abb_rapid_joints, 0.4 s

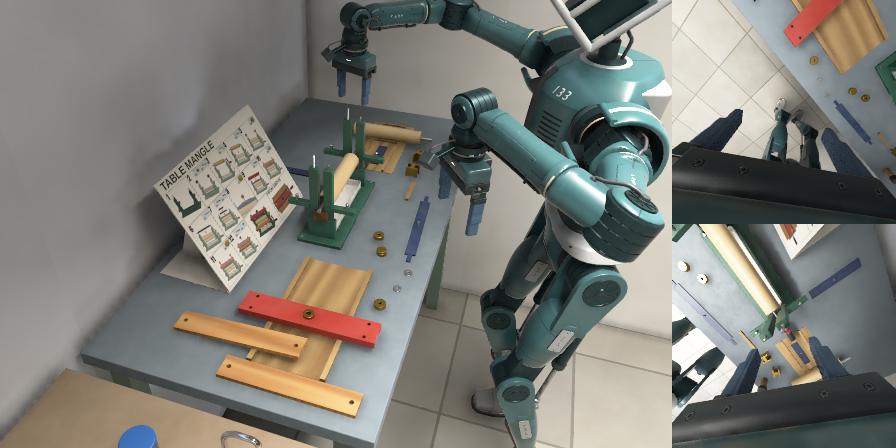R joints 105 38 -99 73 -79 94 -20, 557 -252 277, 1 0 -100, 81 -59 0, 68. L joints 122 72 -101 126 -71 100 -106, 337 291 305, 1 0 -100, 34 -94 0, 110. Torso joints 480. Base. Camera 504 1197 952, 5 -79 -61, -100 -7 0
T_ROB_R: MoveAbsJ [105.1,38.0,-98.5,72.9,-79.2,94.1,-19.5], vmax, fine, tool0;
T_ROB_R: g_MoveTo 67.5;
T_ROB_L: MoveAbsJ [121.8,72.2,-100.6,125.6,-70.9,100.2,-106.0], vmax, fine, tool0;
T_ROB_L: g_MoveTo 110.0;
Set_torso [480.1];
Set_base [0.0,0.0,0.0];

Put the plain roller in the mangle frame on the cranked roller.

T_ROB_R: MoveAbsJ [107.0,50.9,-101.1,73.4,-80.4,95.2,-11.3], vmax, fine, tool0;
Set_base [0.0,0.1,0.0];
